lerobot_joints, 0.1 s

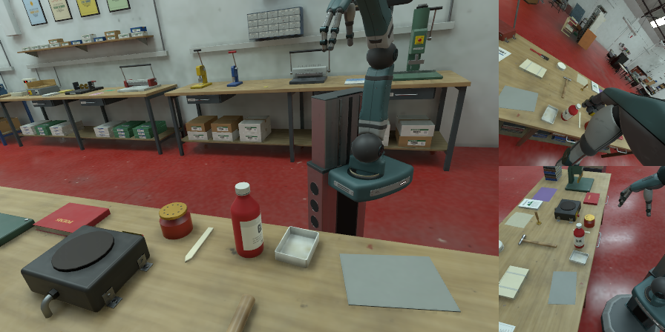R joints 68 -18 64 97 1, 177 -248 514, 1 0 -100, 37 -93 0, 96, tips 15 -12 123, 21 106 124, 4 106 125. Torso joints 532. Camera 836 -812 556, -85 34 -41, 41 91 -10
{"j1.pos": 68.0, "j2.pos": -18.0, "j3.pos": 64.1, "j4.pos": 96.9, "j5.pos": 0.6, "grip.pos": 100, "thumb_x.pos": 15.0, "thumb_y.pos": -12.0, "thumb_z.pos": 123.1, "index_x.pos": 21.2, "index_y.pos": 105.6, "index_z.pos": 124.3, "middle_x.pos": 4.0, "middle_y.pos": 106.3, "middle_z.pos": 125.3, "t1.pos": 532.0}

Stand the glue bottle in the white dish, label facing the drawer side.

{"j1.pos": 68.3, "j2.pos": -17.5, "j3.pos": 65.1, "j4.pos": 95.3, "j5.pos": 1.5, "grip.pos": 94, "thumb_x.pos": 15.0, "thumb_y.pos": -3.0, "thumb_z.pos": 124.1, "index_x.pos": 21.2, "index_y.pos": 96.6, "index_z.pos": 125.3, "middle_x.pos": 4.0, "middle_y.pos": 96.8, "middle_z.pos": 125.3, "t1.pos": 531.8}
